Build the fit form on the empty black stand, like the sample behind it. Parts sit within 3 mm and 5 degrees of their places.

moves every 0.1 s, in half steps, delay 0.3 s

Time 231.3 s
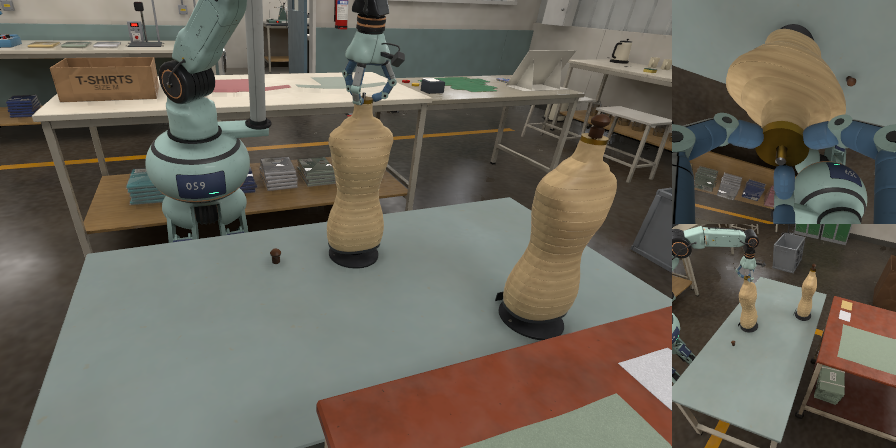C530 R513557489497599513401499485035t500473633i522513632m478513632e441495526

R500502500t500504498i496497498m504496498
Rt500501500i499500500m501500500
Rt500498500i502501500m498501500
Rt500495500i504502500m496502500
Rt500493501i506503501m493504501
Rt500495501
Rt500498501
hold
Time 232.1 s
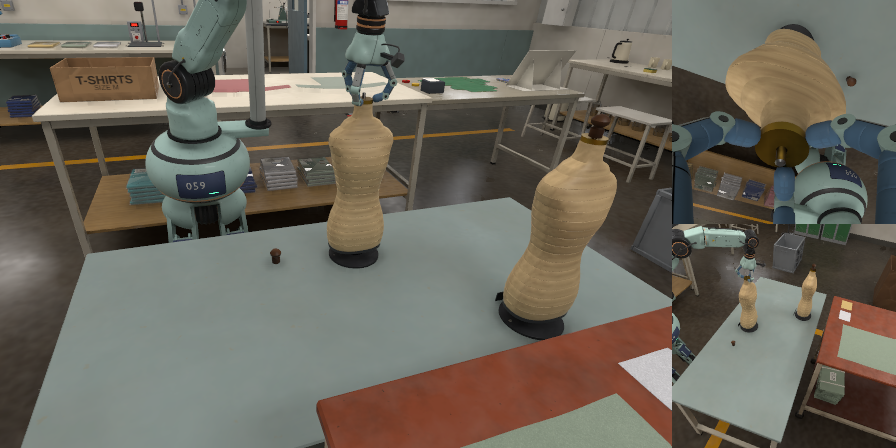C530 R513557489497599513401499485042t500470633i525514632m476514632e441495526

R500494500t500501500
R500482500
R499474497
R498468492500498500500
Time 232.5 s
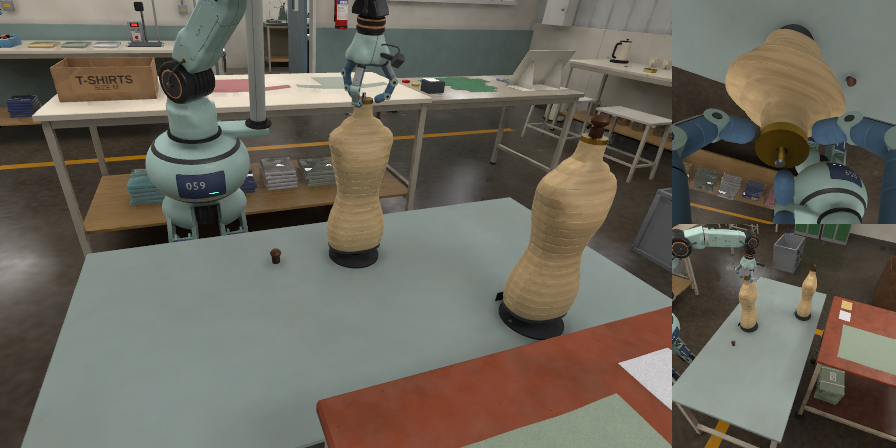C530 R513557489497599513401499485050t500466634i528517633m472517633e441495526

R491478476
R483498458500496500500
R476522442497494501500
R469544431497492501500
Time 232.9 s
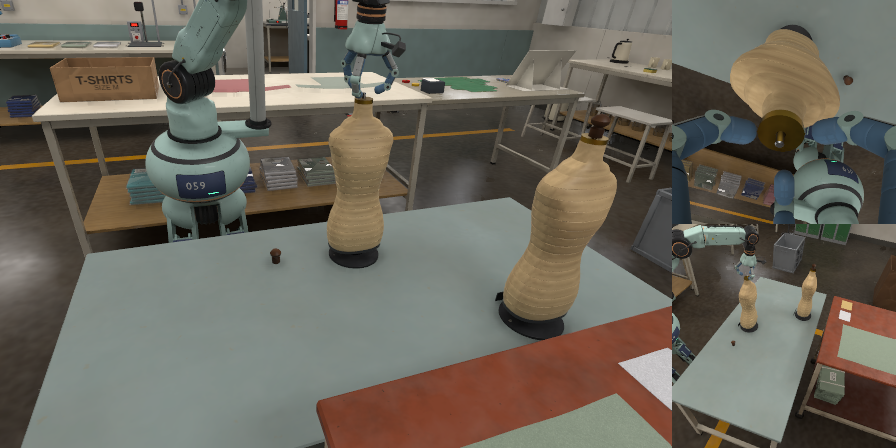C530 R513552487497599513401499485050t500467634i528517633m471517633e442496526

R464560430498490499500
R461572435497490498500
R459578443496488500500
R458582452496486500500
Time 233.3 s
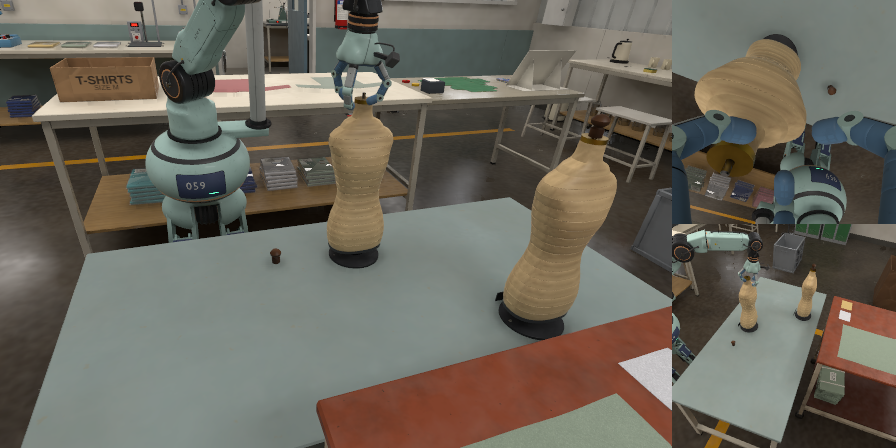C530 R507558474496599512402498480050t500467634i528517633m471517633e441498521

R457586463497486498500
R454590471495486497500
R453590482494486499500
R451594492494484499500
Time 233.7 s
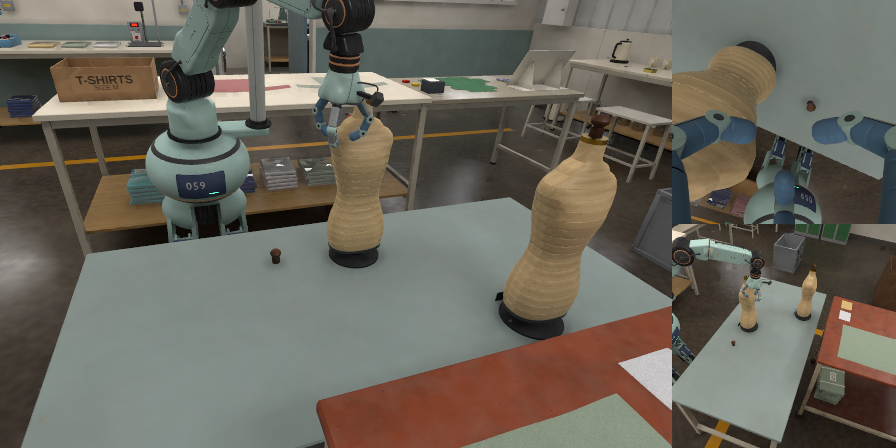C530 R498575463495599510405499470050t500467634i528517633m471517633e438500515

R451594501497484498500
R451592508497484498500
R451590515495486497500
R453588521495486497500
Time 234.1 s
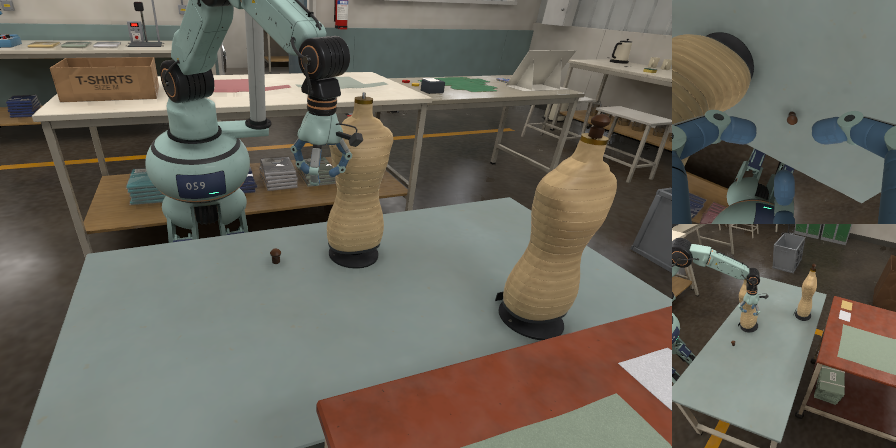C530 R488596460496600506409499459050t500467634i528517633m471517633e434499513

R454588524497486498500
R453590528497486498500
R453590533497486498500
R456586535497488498500
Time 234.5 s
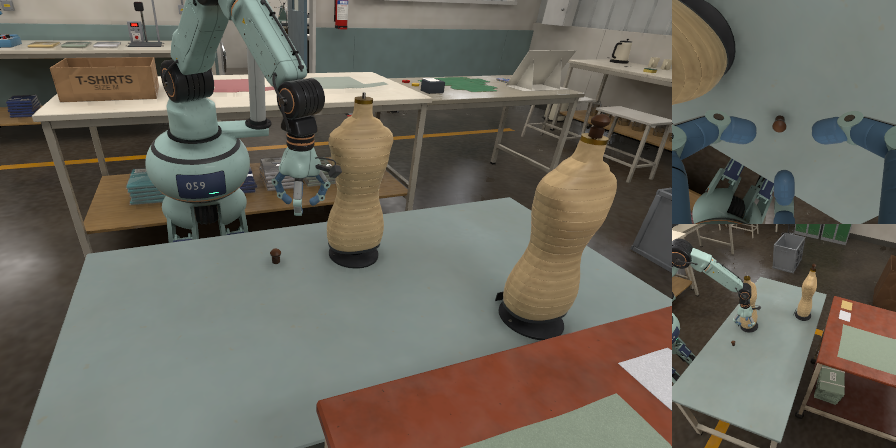C530 R477615463497600503414499449050t500467634i528517633m471517633e432499511

R457584533498490499500
R463576532498492499500
R468568530498494499500
R477554524498496499500
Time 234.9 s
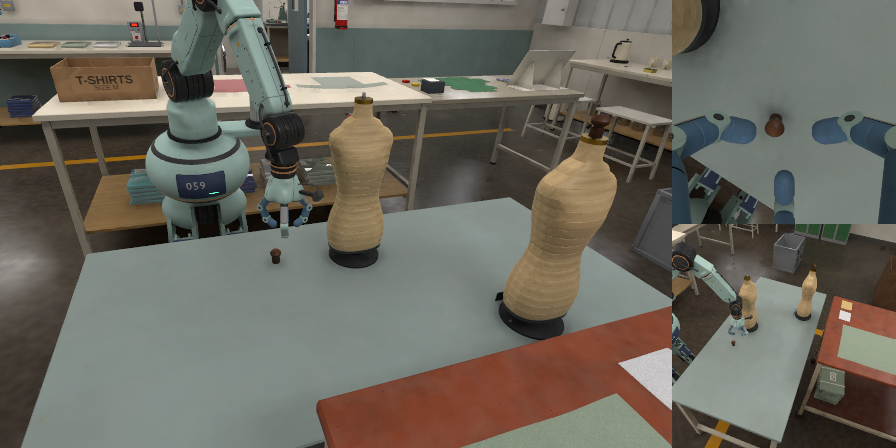C530 R467635470499600501419500441050t500467634i528517633m471517633e432502508

R484540516500496500500
R490524508
R495514504
hold
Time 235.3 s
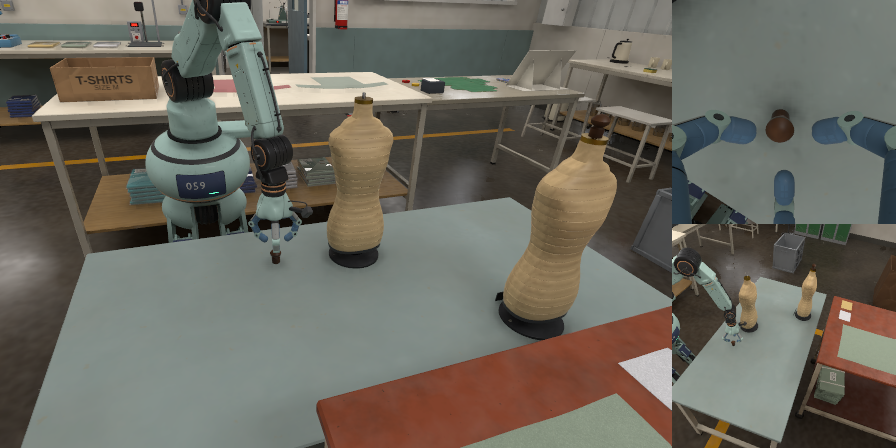C530 R461648476499600500422500438050t500467634i528517633m471517633e435507504

hold
hold
R500518500t500501500i498499499m502498499
R500536500t500504499i495497498m505497498
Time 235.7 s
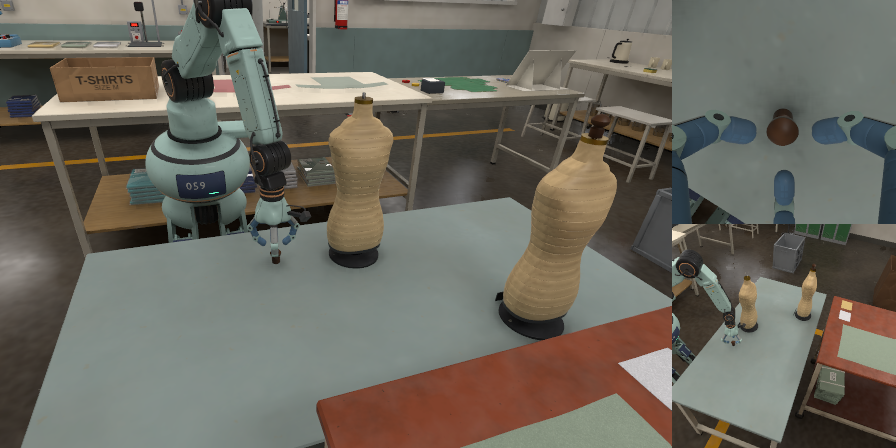C530 R460651477499600501422500437050t500467634i528517633m471517633e435510503

R501542498498500499500t500501500i498499500m502499500
R501538498t500503498i496497498m504497498
R500532500t500499499i501501500m499501500
R500522500
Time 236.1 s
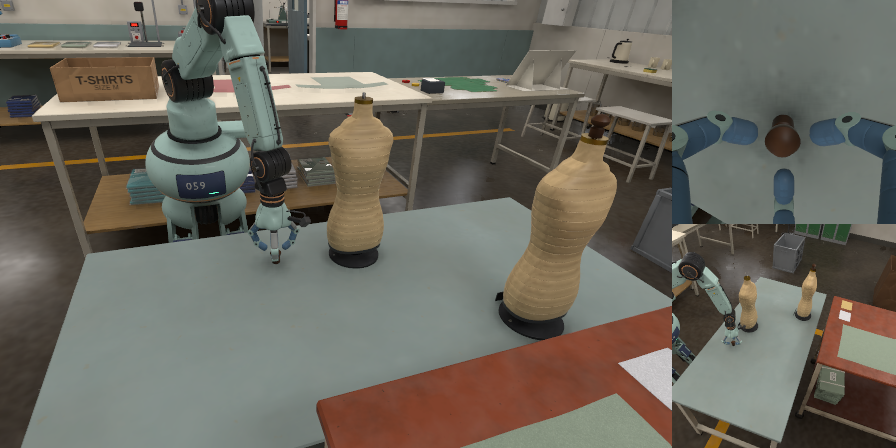C530 R460656477499600501422500437044t500469633i526515632m474515632e437512501

R500512500
hold
hold
Rt500504501i496497501m504498501
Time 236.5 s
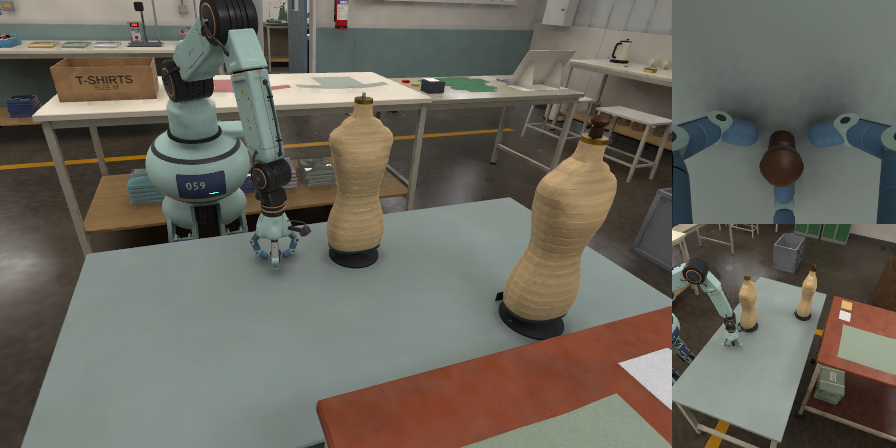C530 R460662477500600500422500437045t500469632i526515632m474515632e439518499

hold
Rt500503500i496497500m504497500
Rt500505500i495497500m504497500
Rt500505500i495497500m504497500
Ri495497500m504497500
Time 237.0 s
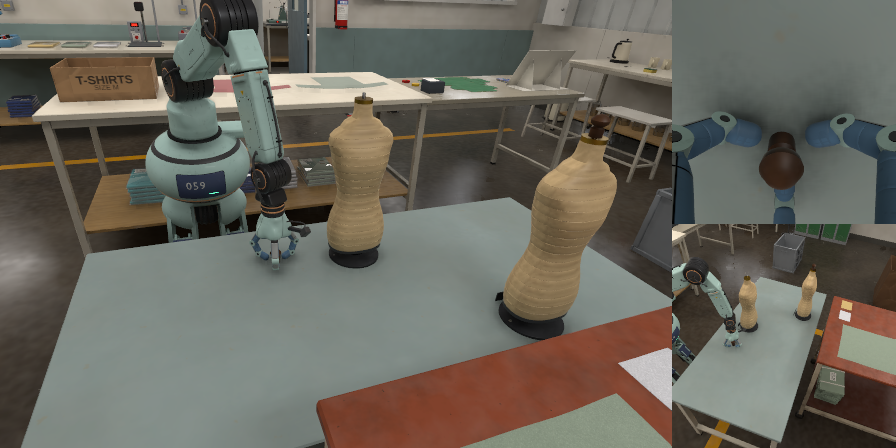C530 R460662477500600500422500437038t500472633i523513633m477514633e439518499

Rt500503500i495497500m505497500
Rt500503500i495497500m505498500
Rt500504500i495497500m505498500
Rt500504500i495497500m505497500
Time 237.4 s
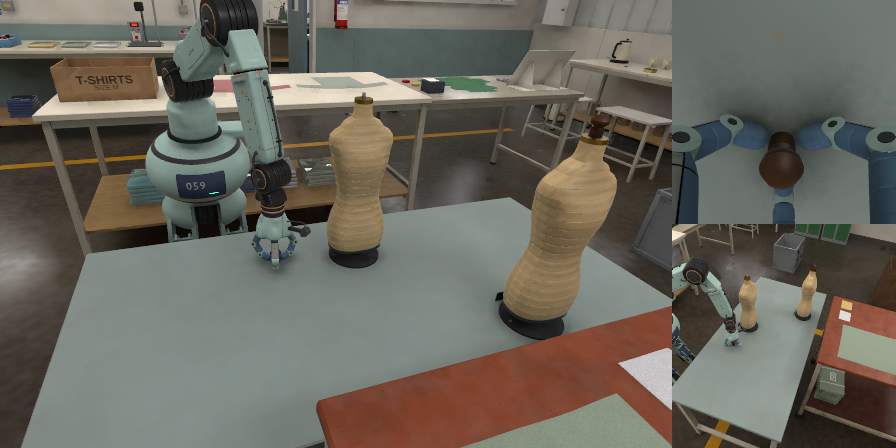C530 R460662477500600500422500437027t500477633i518510633m481511633e439518499

Rt500504500i495497500m504497500
Rt500501499i498499498m502499498
Rt500502497i496498496m504498496
Rt500503497i495497495
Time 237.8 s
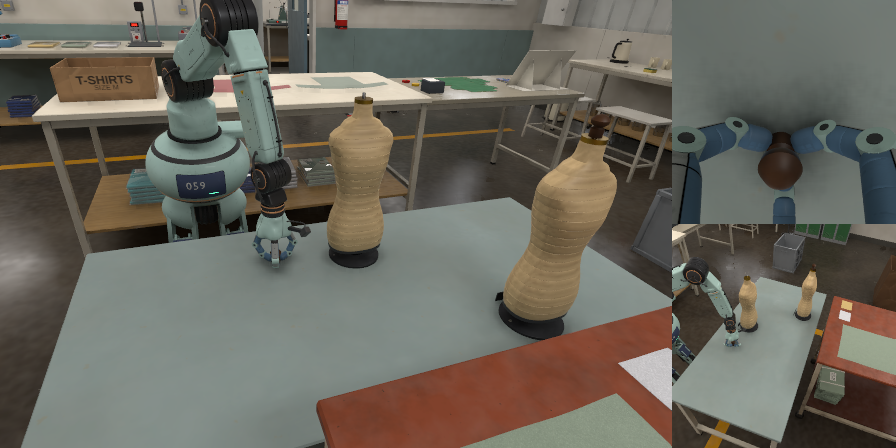C530 R460662477500600500422500437018t500481633i513507634m486508633e439518499

Ri496497497
hold
hold
R500486500
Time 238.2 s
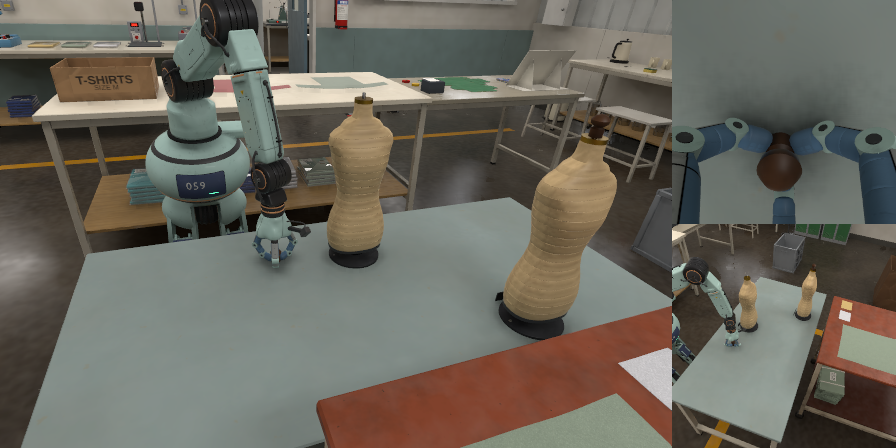C530 R460662477500600500422500437016t500481632i512507632m486508632e439518499

R500470500
R500450500
R502432501
R504412500
R505404499
